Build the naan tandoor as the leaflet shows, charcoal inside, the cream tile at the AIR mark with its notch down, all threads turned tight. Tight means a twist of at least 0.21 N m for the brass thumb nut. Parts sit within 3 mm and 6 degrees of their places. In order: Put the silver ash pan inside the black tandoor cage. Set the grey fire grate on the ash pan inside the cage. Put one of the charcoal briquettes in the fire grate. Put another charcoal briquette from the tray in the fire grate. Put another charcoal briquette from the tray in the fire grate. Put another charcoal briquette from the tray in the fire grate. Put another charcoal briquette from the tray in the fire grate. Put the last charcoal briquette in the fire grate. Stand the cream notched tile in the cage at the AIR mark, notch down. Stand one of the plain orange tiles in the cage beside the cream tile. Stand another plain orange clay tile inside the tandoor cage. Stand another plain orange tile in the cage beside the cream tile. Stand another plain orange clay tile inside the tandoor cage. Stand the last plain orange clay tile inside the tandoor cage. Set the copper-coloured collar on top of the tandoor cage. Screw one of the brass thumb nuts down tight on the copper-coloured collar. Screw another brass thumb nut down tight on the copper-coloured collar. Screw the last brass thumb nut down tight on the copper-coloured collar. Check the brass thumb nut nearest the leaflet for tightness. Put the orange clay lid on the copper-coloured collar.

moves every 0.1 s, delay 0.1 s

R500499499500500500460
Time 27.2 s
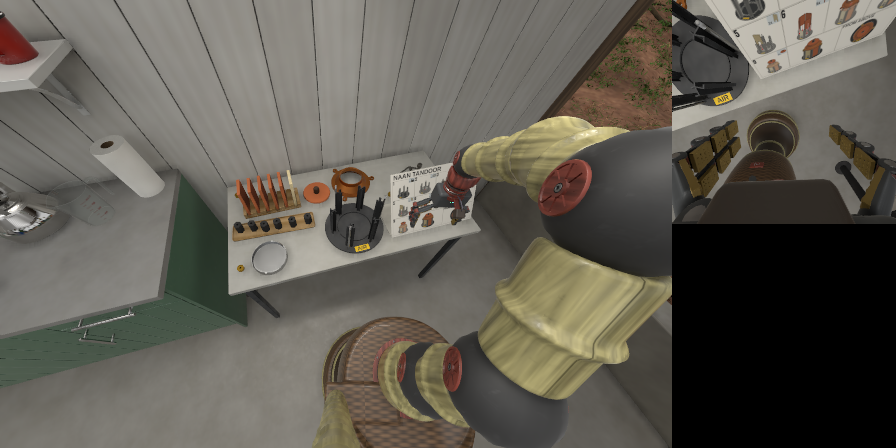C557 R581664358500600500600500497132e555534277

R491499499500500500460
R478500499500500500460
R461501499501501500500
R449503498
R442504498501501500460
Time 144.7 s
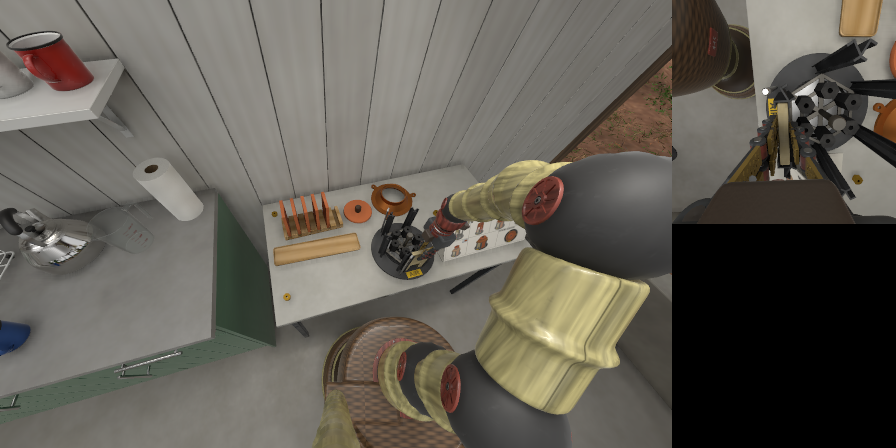C557 R578690341497600500474499597025e557541278

hold
R500498499
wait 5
R499499499
hold
hold
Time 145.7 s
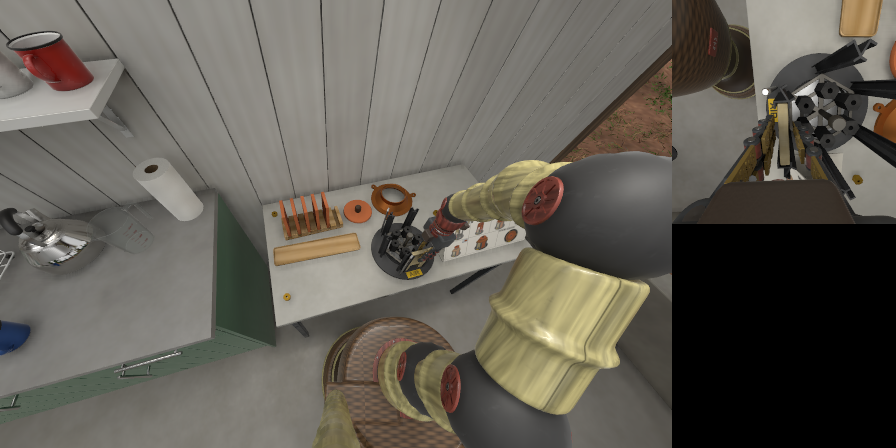C557 R578690341497600500474500597029e557541278

hold
R500488498
R500475498
R499459500500502500500
R495451502500505500500
R482454512500510500500
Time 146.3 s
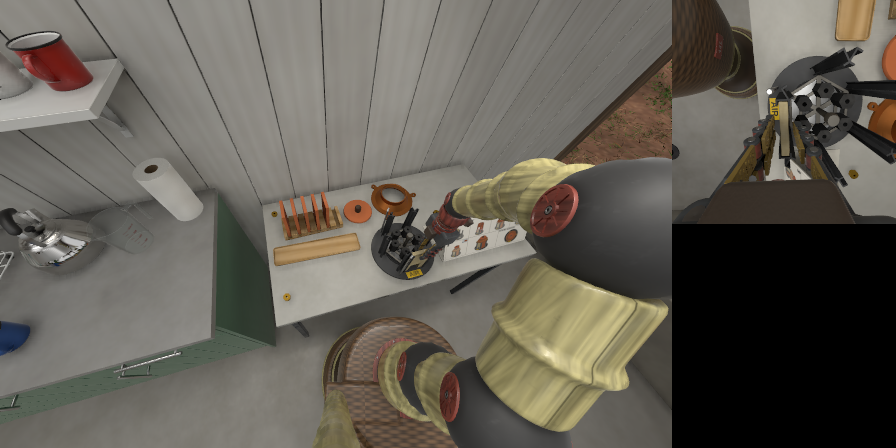C557 R577679341498600500476499597029e553536269

R468464521500515500500
R458477529499518500500
R455485531499520500500
R455492530499520501500
R456495528500520501500
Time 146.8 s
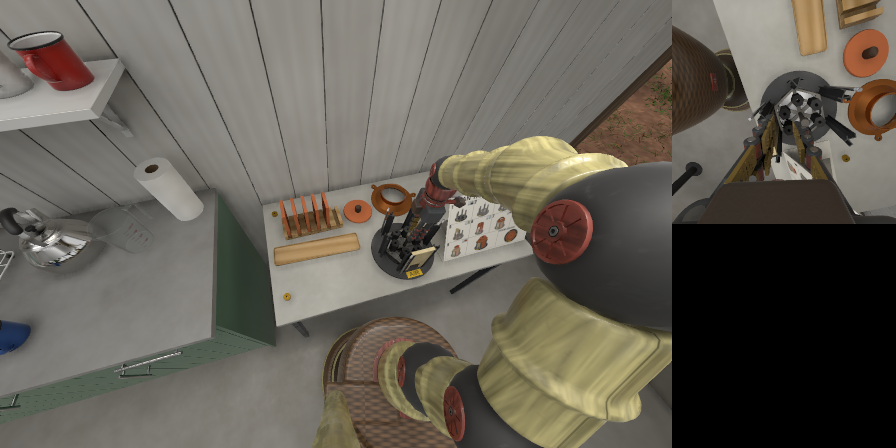C557 R560665353499600500503500600029e549534271

R458497527501520501500
R459498527501521501500
R460499526501521501500
R460499526500521501500
R461499526500520501500
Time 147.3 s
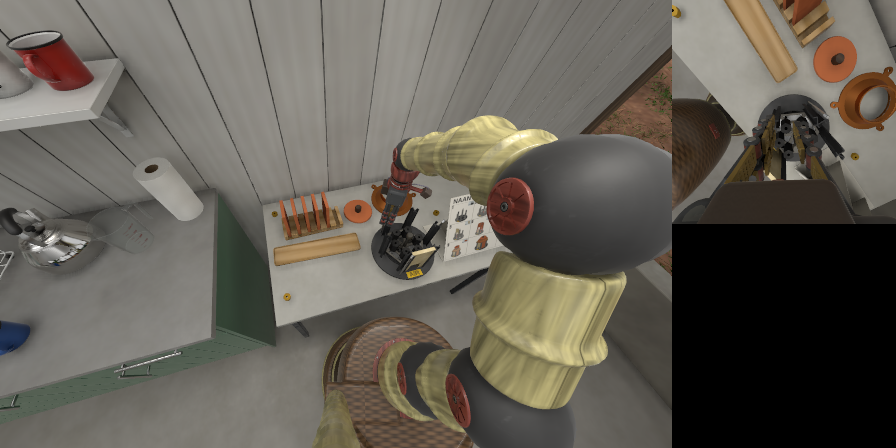C557 R540664367499600500538500593029e544537281

R461499526500520501500
R461499526501520501500
R461498525501521500500
R461498525500521500500
R460499526500520501500
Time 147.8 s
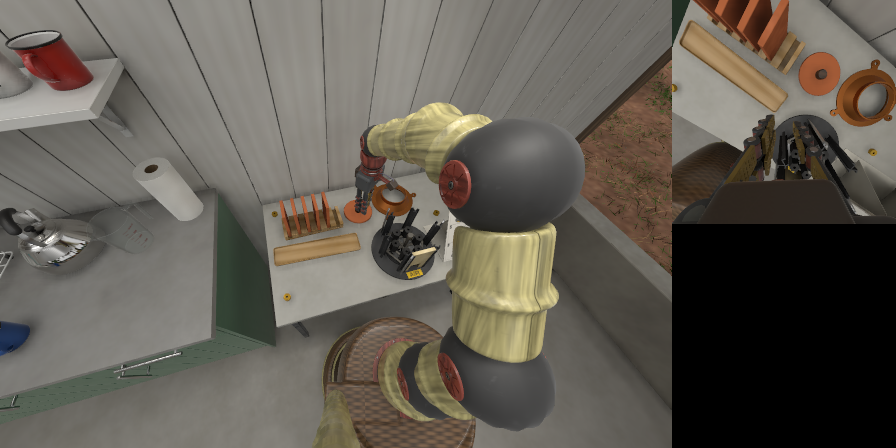C557 R520664380500600500568500574029e536541293

R459500527501520501500
R459502527501520501500
R457504528501520501500
R457508529500520501500
R459516527500518501500
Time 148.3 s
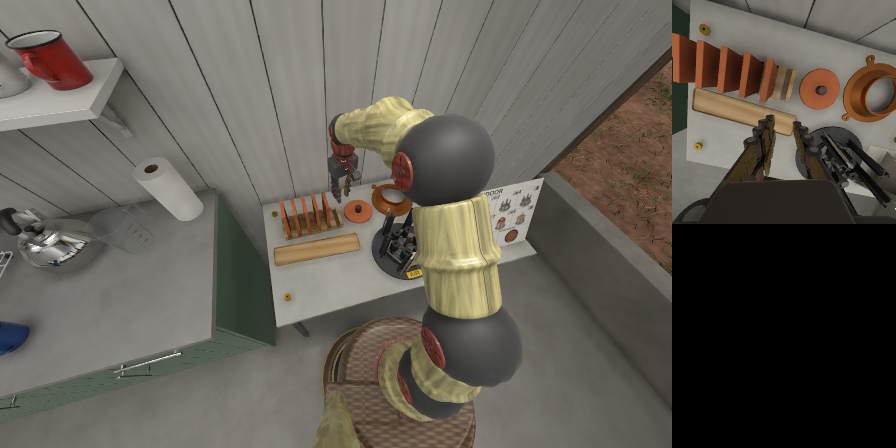C557 R499666394500600500589500546029e526550306

R465524523500516500500
R478527514501511500500
R491524505501507501500
R500513500
R503504498
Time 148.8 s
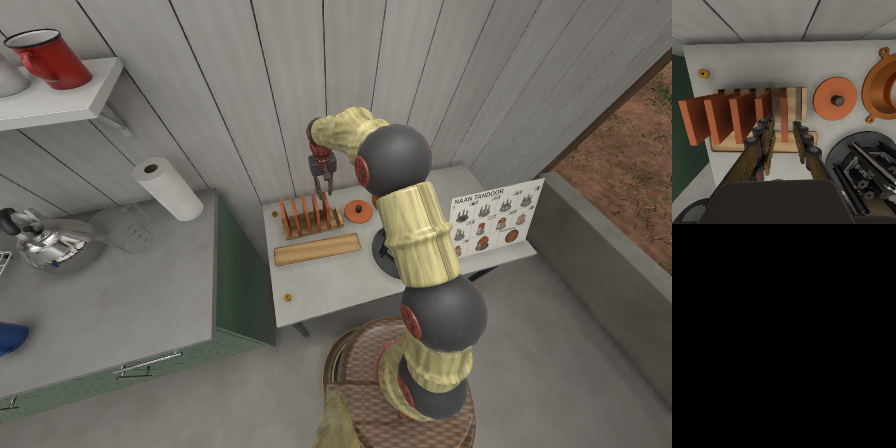C557 R487677402500600500597500526029e521559315

hold
hold
hold
R501507499501500500500
R501515499502500500500
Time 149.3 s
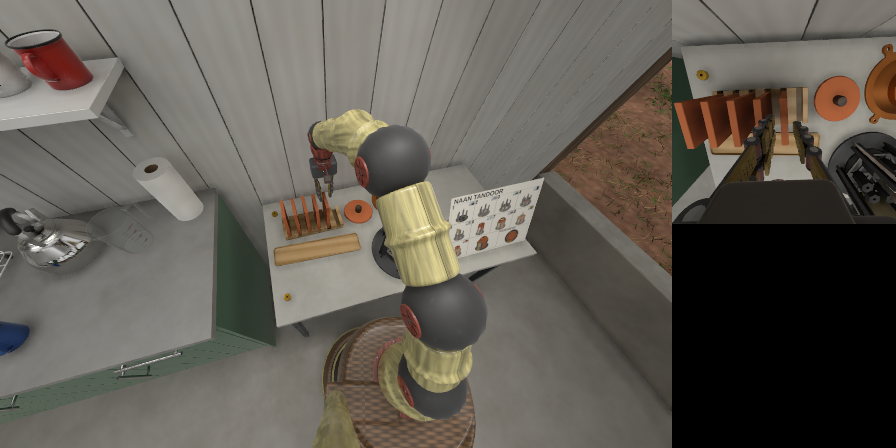C557 R486678402500600500597500526029e520559315

R502523498
R501523499
R501522499
R501516499
R501508499
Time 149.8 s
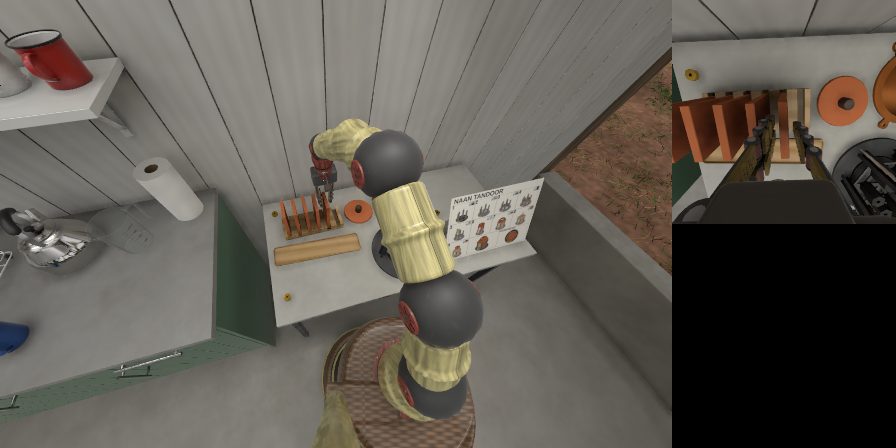C557 R487690402500600502597500526029e519564318

hold
hold
R501498499500499500478
hold
hold
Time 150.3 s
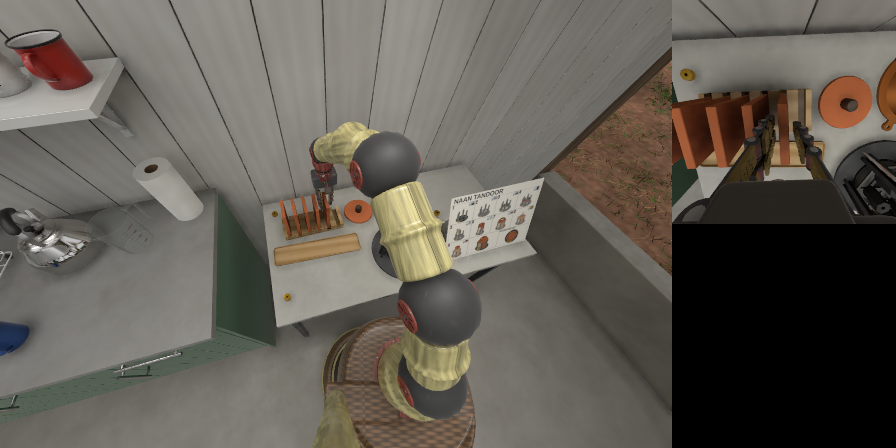C557 R487691402500600502596500527029e519564319

hold
hold
hold
hold
hold
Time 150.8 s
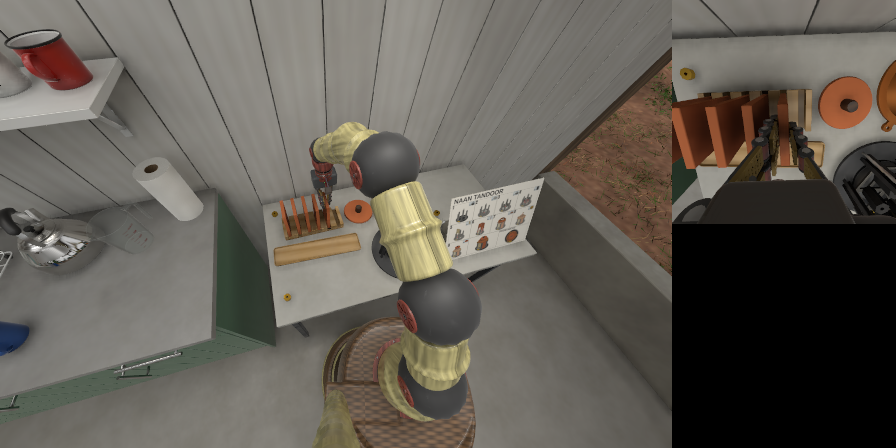C557 R487691402500600502596500527014e519564319

hold
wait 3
R502497498
hold
hold
hold
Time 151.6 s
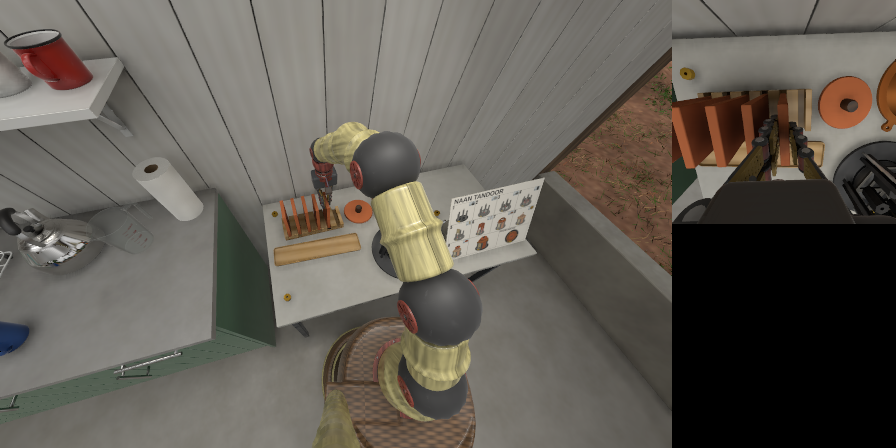C557 R487691402500600502596500527014e519564318

R501485499
R501472499
R502455499501501501500
R505446497501502501500
R513442495500504500500
